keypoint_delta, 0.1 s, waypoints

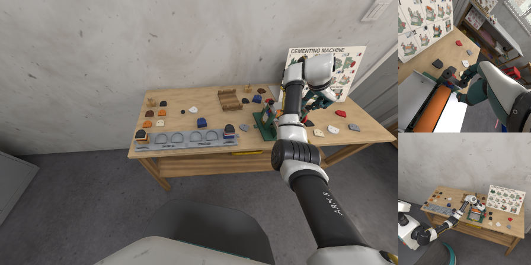R 484 419 453, -1 100 3, 100 0 8, 37, tips 15 21 125, 23 73 126, 6 73 125, -10 40 64, -21 39 58. Base. Camera 578, -2 80 60, 100 2 0

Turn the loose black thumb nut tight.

R487498474503500504493500504t500500500i500498500m500501500r500500502l500500501 B500500500
